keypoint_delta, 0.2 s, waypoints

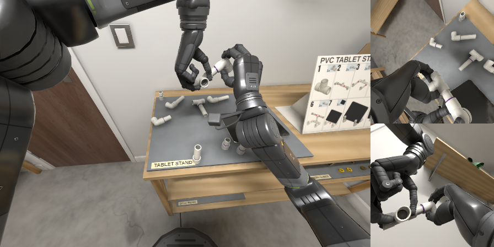R 121 139 391, -21 15 97, 11 -98 17, 27, tips 14 27 124, 23 68 125, 6 69 125, -10 43 56, -22 42 51. L 50 180 361, 60 80 -1, 80 -59 7, 32, tips 15 -21 124, 24 -73 126, 6 -63 124, -10 -43 56, -22 -41 51. Base. Head 0 35. Camera 409, 0 71 71, 100 0 0

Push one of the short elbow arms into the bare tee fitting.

R500501500500484502497514497t502519494i499489497m499489496r500500500l501499500 L500499500489509498513491501t501492499i499511498m500500500r500500500l500500500 E499501
